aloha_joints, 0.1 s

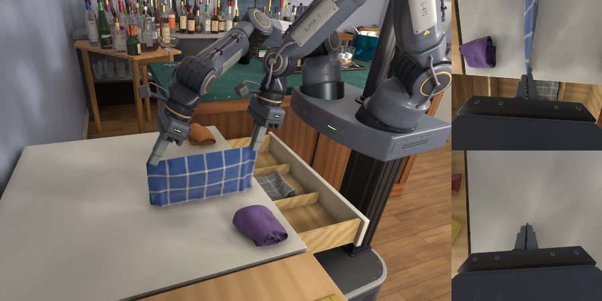R joints -16 86 30 33 -71 57 51, 733 60 927, 47 -2 -88, -8 -100 -2, 2. L joints -19 43 -1 109 -48 31 54, 467 82 928, 21 0 -98, -8 -100 -2, 2. Torso joints 584. Base. Camera 837 680 1301, -37 -79 -49, -91 41 4
[-0.329, 0.753, -0.013, 1.908, -0.846, 0.537, 0.948, 0.02, -0.272, 1.493, 0.522, 0.573, -1.247, 1.000, 0.893, 0.02, 0.584, 0.000, 0.000, 0.000]

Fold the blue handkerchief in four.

[-0.361, 0.790, -0.007, 1.889, -0.882, 0.562, 1.017, 0.00, -0.233, 1.471, 0.526, 0.630, -1.247, 0.965, 0.891, 0.00, 0.584, 0.000, 0.000, 0.000]
